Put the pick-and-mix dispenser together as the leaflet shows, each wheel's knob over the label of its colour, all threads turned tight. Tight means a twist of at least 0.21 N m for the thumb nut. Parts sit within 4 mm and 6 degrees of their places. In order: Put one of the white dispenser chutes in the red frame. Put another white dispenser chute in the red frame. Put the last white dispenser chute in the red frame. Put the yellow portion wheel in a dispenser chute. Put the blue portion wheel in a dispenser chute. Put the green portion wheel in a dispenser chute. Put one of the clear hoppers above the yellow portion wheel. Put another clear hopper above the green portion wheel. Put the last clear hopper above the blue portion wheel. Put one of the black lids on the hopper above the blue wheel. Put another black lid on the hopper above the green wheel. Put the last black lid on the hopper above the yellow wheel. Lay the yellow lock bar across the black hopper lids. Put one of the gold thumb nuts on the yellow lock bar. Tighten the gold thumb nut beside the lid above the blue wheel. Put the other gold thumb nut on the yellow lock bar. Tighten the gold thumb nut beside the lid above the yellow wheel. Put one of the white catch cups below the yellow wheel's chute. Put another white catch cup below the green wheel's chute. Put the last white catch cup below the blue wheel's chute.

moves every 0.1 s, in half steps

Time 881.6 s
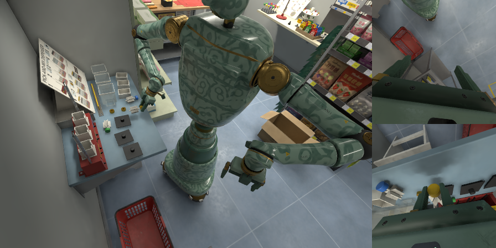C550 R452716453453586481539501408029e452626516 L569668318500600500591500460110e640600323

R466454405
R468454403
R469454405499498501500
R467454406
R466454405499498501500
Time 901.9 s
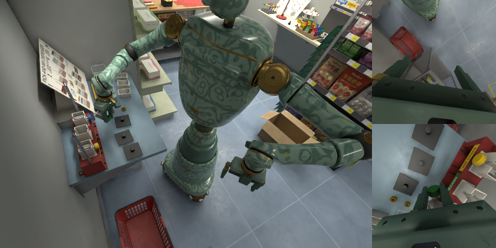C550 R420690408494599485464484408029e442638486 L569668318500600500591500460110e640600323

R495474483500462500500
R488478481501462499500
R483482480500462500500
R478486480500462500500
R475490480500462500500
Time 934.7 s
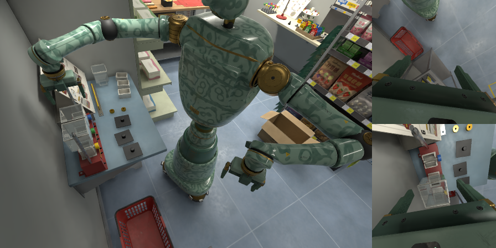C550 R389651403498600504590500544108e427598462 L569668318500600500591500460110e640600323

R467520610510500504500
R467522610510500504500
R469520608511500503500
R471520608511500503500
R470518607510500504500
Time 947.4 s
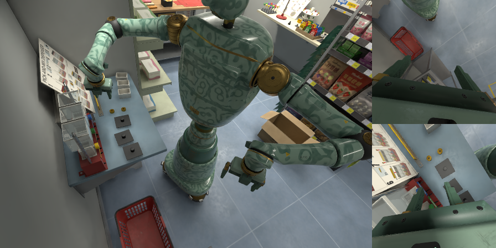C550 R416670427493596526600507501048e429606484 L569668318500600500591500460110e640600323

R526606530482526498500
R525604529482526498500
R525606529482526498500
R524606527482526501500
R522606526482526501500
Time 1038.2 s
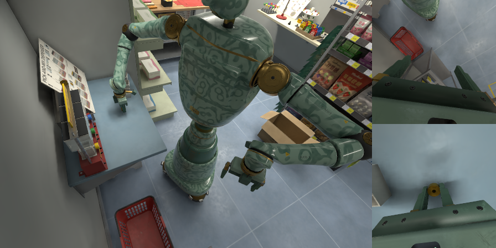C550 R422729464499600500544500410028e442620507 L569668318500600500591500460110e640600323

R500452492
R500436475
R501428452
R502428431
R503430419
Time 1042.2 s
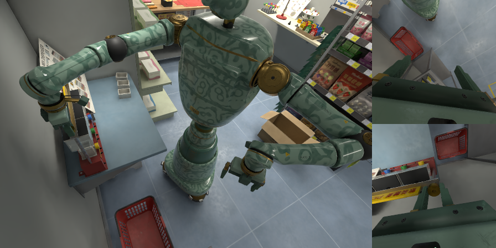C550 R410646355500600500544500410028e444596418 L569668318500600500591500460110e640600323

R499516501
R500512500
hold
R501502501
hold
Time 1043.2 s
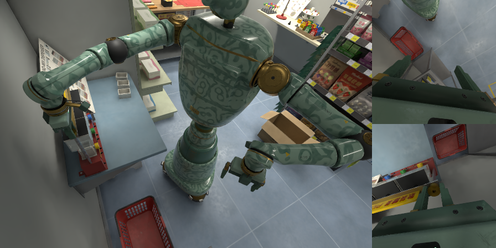C550 R410649355500600500527500404028e444598418 L569668318500600500591500460110e640600323

R500502503500590500500
R500502503500594500500
R500502503500594500500
R501502501500594500500
R500502503500596500500
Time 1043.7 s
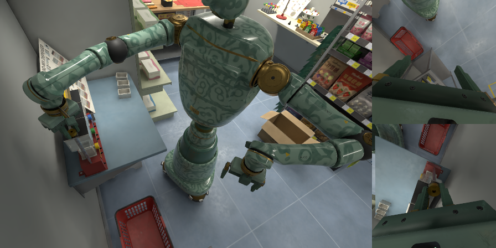C550 R410649355500600500446500416028e444597418 L569668318500600500591500460110e640600323

R500502503500590500500
R500502503500556500500
hold
hold
hold
R500504503500500500510
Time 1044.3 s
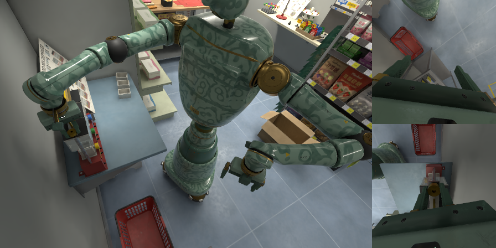C550 R410649355500600500421500438028e445597418 L569668318500600500591500460110e640600323

hold
R500502500
hold
R501498499499476501500
R501498501500434500500e497496506
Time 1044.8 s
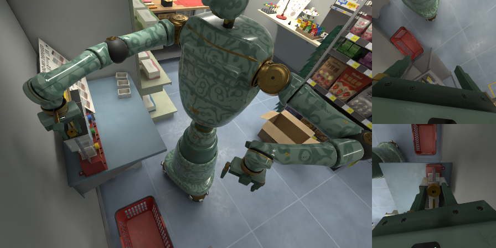C550 R410650354500600500425500434038e445597418 L569668318500600500591500460110e640600323

R500498503500404500500
R500498500500392500500
R501500501501392499500
R501500501501392499500
R500498500500392500500
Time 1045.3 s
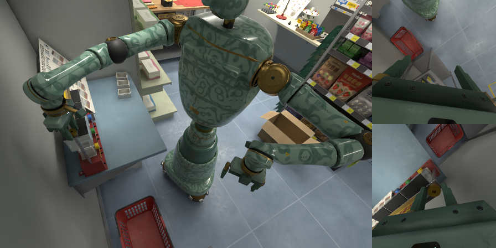C550 R410650355500600500509500400038e445598418 L569668318500600500591500460110e640600323

R500500500500390500500
R501500501500390500500
R501500501500390500500
R500498500500392500500
R500498500500394500500
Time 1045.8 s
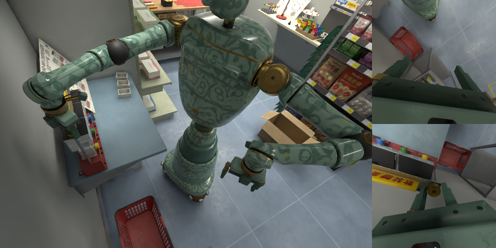C550 R410650355501600500589499454038e445600418 L569668318500600500591500460110e640600323

R501500501501392501500
R501500501501392501500e500498500
R500500500500392500500
R499498501500392500500
R501500501500390500500
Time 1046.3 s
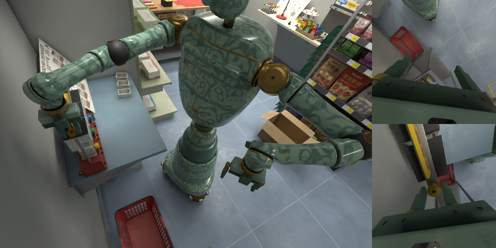C550 R410650355500600500588500548038e446600417 L569668318500600500591500460110e640600323

R500498500500392500500
R499498501501394501500
R500498500501390501500
R500500500500390500500
R500500500500392500500
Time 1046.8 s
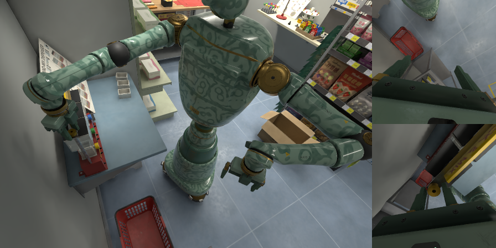C550 R410650355500600501508499600038e446601417 L569668318500600500591500460110e640600323

R500498500500390500500
R501498501500392500500
R501500501500392500500e496500504
R500500500500392500500
R499498501500392500500
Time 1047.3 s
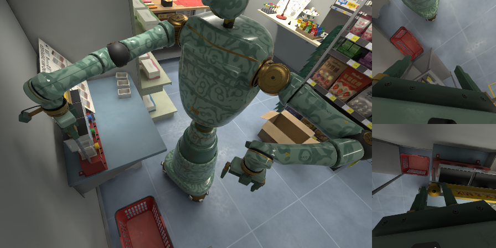C550 R410650355500600500421500561038e446601417 L569668318500600500591500460110e640600323

R500500500500392500500
R500500500500416500500
R501498501500456500500
R501498501
hold
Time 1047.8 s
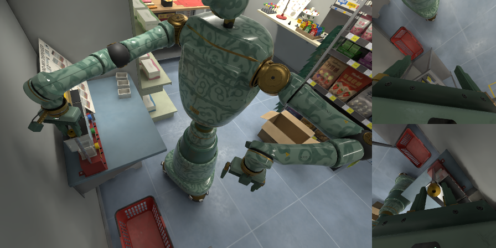C550 R410650355500600500400500506038e446602417 L569668318500600500591500460110e640600323

R500498500500502500482
hold
hold
hold
R500500500500524500500
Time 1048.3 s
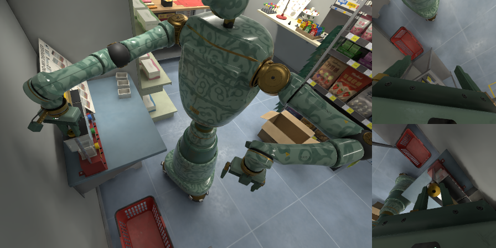C550 R410650355500600500400500507029e446602417 L569668318500600500591500460110e640600323

R500500500500566500500
R500500500499596501500
R500500500499606501500
R500500500500608500500
R500500500500610500500e499492501
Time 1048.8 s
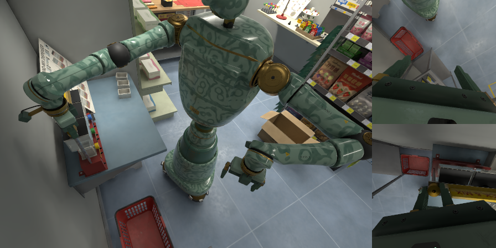C550 R410650355500600500435499576029e446602417 L569668318500600500591500460110e640600323

R500500500500608500500
R500500500500610500500
R500500500499610501500
R500500500499608501500
R501500501500610500500
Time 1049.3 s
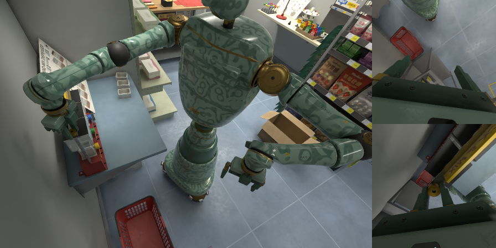C550 R410650355500600501528499596029e446601417 L569668318500600500591500460110e640601323

R501500501500610500500
R500500500500608500500
R500500500499608501500e497492503
R500500500499608501500
R501500501499610499500
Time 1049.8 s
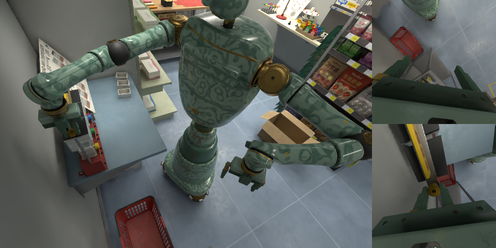C550 R410650355500600501596500529029e446600417 L569668318500600500591500460110e640600323

R501500501499610499500
R501500501500608500500
R501500501500610500500
R501500501500608500500
R500500500500608500500
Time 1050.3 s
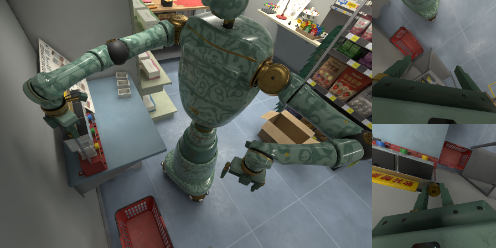C550 R410650355500600500576500435029e445599418 L569668318500600500591500460110e640600323

R500500500500608500500
R500500500499610501500e494492506
R500500500499608501500
R500500500499608501500
R500500500499608501500
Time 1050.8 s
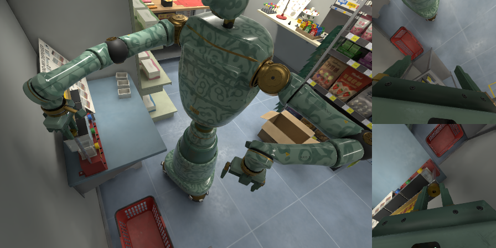C550 R410650355500600500488500401029e445598418 L569668318500600500591500460110e640600323

R500500500497608500500
R500500500497610500500
R500500500500588500500
R500500503500544500500
hold
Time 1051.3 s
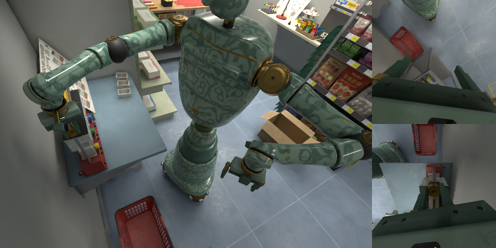C550 R410650354500600500421500438029e445597418 L569668318500600500591500460110e640600323

hold
hold
R501500501500500500510
hold
hold
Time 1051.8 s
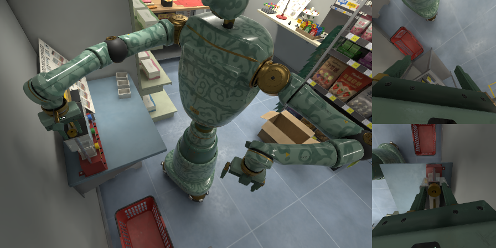C550 R410650355500600500421500439039e444597418 L569668318500600500591500460110e640600323

hold
R500500500500476500500
R500498500500434500500
R500498500500402500500
R500498500500392500500
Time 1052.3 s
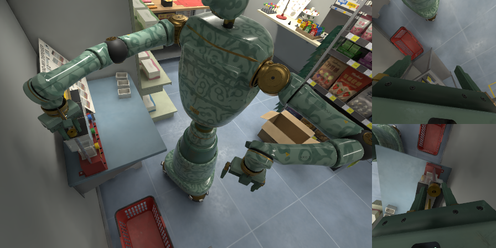C550 R410650354500600500452500412039e445598418 L569668318500600500591500460110e640600323

R500500503500392500500
R501500501500392500500e499500501
R500500500500392500500
R500498500500392500500
R501500501500392500500
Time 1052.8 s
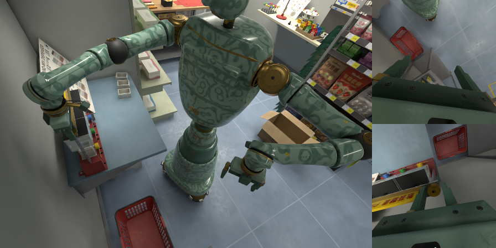C550 R410650354501600500547499412039e445599418 L569668318500600500591500460110e640600323

R501500501500390500500
R501498501500392500500
R500498500501390501500
R500500500501392501500
R500500500500392500500
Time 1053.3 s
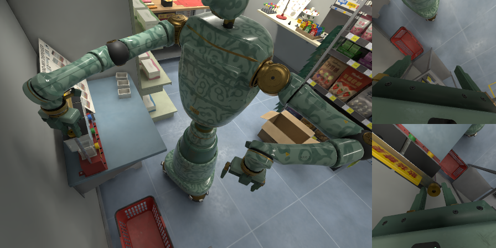C550 R410650355500600500600500491039e446600417 L569668318500600500591500460110e640600323

R500500503500390500500
R500498503500392500500
R500498500500392500500e501496501
R500498500500390500500
R500498500500390500500
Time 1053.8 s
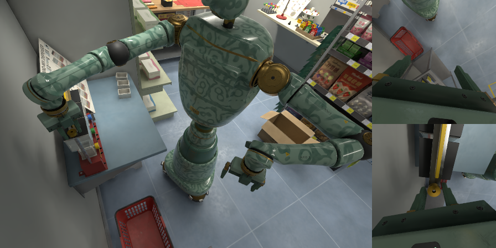C550 R410650355500600500562499578039e446600417 L569668318500600500591500460110e640600323

R500500500500392500500
R500500500499394501500
R501500501499392501500
R501498501500392500500
R499498501501390501500
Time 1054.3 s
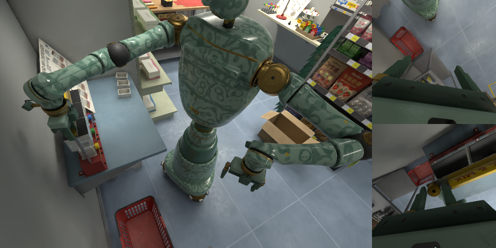C550 R410650355500600500469500595039e446602417 L569668318500600500591500460110e640600323

R500500500500392500500
R500500500500390500500
R500500500500390500500
R500498500500392500500e499496504
R501498501500416500500
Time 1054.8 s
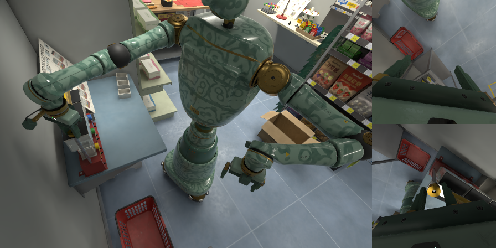C550 R410650355500600500403500526039e446602417 L569668318500600500591500460110e640600323

R500498500500458500500
R501500501500488500500
hold
R500500503500500500482
hold
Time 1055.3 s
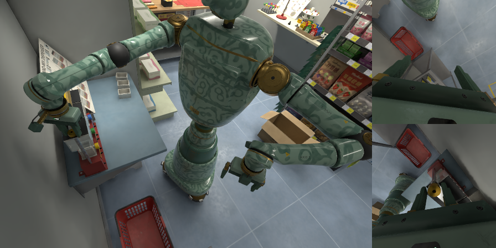C550 R410650355500600500400500507029e446602417 L569668318500600500591500460110e640600323

hold
hold
R500500500500524500500
R500500500500566500500
R500500500500598500500
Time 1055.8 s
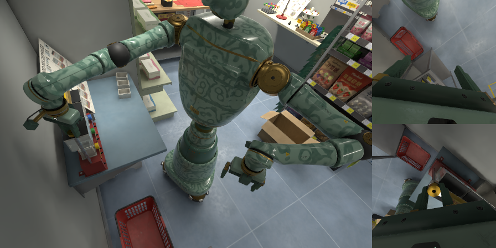C550 R410650355500600500407500537029e446602417 L569668318500600500591500460110e640600323

R500500500500608500500
R500500500499608501500
R500500500499610501500
R500500500500610500500
R500500500500608500500
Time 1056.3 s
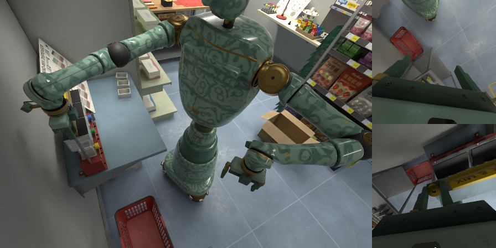C550 R410650355500600501480499598029e446602417 L569668318500600500591500460110e640600323

R500500500500608500500
R500500500500608500500e499492504
R500500500500608500500
R500500500500610500500
R500500500499608501500
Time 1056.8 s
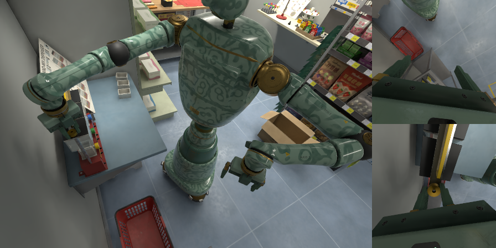C550 R410650355500600501571499571029e446600417 L569668318500600500591500460110e640601323

R500500500499608501500
R501500501500610500500
R501500501499610499500
R501500501500610500500
R501500501500608500500
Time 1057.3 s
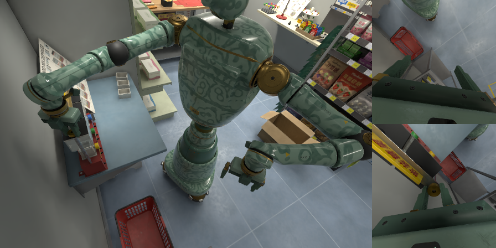C550 R410650355500600500598500480029e445600417 L569668318500600500591500460110e640601323

R501500501500608500500e499492504
R501500501499610501500
R501500501500610500500
R501500501499608499500
R501500501500608500500
